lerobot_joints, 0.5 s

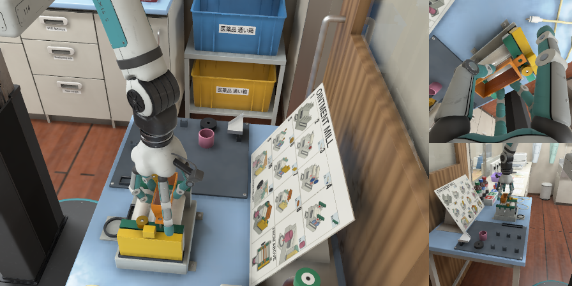R joints 35 52 102 1 26 144, 487 -292 155, 1 1 -100, -100 1 -1, 40, tips 0 -29 147, 94 -31 144, 16 22 146, -16 22 146, -89 -29 145. Torso joints 929. Base. Camera 617 -831 776, -4 75 -66, 100 8 4
{"j1.pos": 34.8, "j2.pos": 52.3, "j3.pos": 101.7, "j4.pos": 1.5, "j5.pos": 25.9, "j6.pos": 144.2, "grip.pos": 25, "thumb_x.pos": 0.0, "thumb_y.pos": -28.6, "thumb_z.pos": 146.6, "index_x.pos": 93.7, "index_y.pos": -30.6, "index_z.pos": 143.6, "middle_x.pos": 15.9, "middle_y.pos": 22.1, "middle_z.pos": 146.5, "ring_x.pos": -15.9, "ring_y.pos": 22.5, "ring_z.pos": 146.3, "little_x.pos": -88.9, "little_y.pos": -28.8, "little_z.pos": 145.0, "t1.pos": 929.3, "forward.pos": 0.0, "left.pos": 0.0, "turn_left.pos": 0.0}

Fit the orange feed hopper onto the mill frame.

{"j1.pos": 34.9, "j2.pos": 53.9, "j3.pos": 101.0, "j4.pos": 2.4, "j5.pos": 24.9, "j6.pos": 143.6, "grip.pos": 16, "thumb_x.pos": 0.0, "thumb_y.pos": -16.8, "thumb_z.pos": 141.6, "index_x.pos": 93.5, "index_y.pos": -30.5, "index_z.pos": 143.7, "middle_x.pos": 13.7, "middle_y.pos": 12.2, "middle_z.pos": 142.5, "ring_x.pos": -13.9, "ring_y.pos": 13.6, "ring_z.pos": 142.5, "little_x.pos": -88.6, "little_y.pos": -28.5, "little_z.pos": 145.2, "t1.pos": 929.4, "forward.pos": 0.0, "left.pos": 0.0, "turn_left.pos": 0.0}
